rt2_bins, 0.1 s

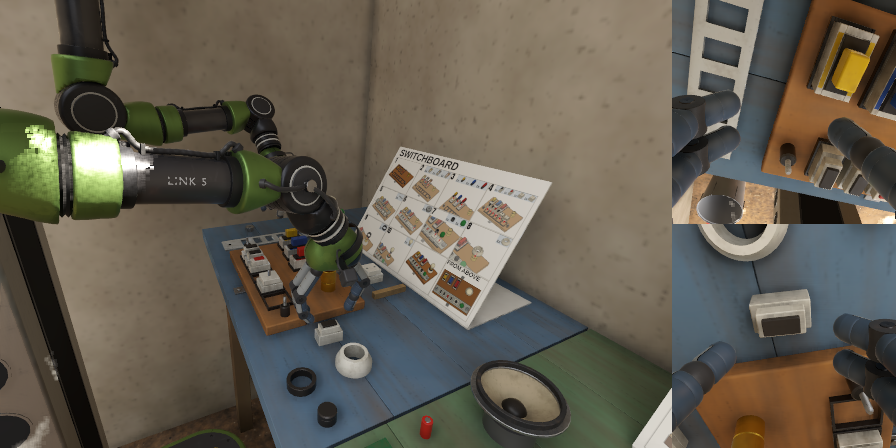R 325 -181 887, 1 12 -99, -99 17 1, 56, tips 0 -37 145, 12 36 147, -12 36 146. L 381 200 937, 0 0 -100, 11 -99 0, 51, tips 0 35 145, 12 -33 147, -12 -33 147. Base. Camera 73 -599 1226, 49 79 -36, 85 -52 3

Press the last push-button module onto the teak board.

0 128 128 128 128 128 128 140 128 128 128 128 128 128 128 128 128 128 128 128 128 128 128 152 128 128 128 128 128 128 128 128 128 128 128 128
